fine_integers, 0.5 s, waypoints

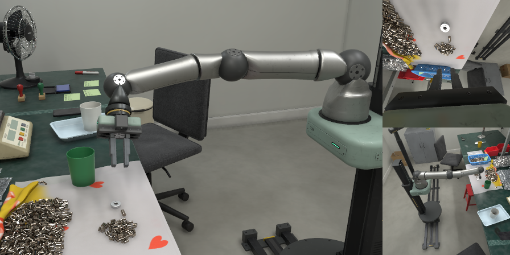R 794 146 141, 10 73 -68, -98 -3 -17, 21. Base. Camera 887 1146 638, -25 -89 -38, -96 27 0
79441,14593,14059,-17774,16071,5873,2050,0,0,0

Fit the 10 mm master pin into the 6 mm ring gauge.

79439,14601,7210,-17775,16071,5880,2051,0,-4,0
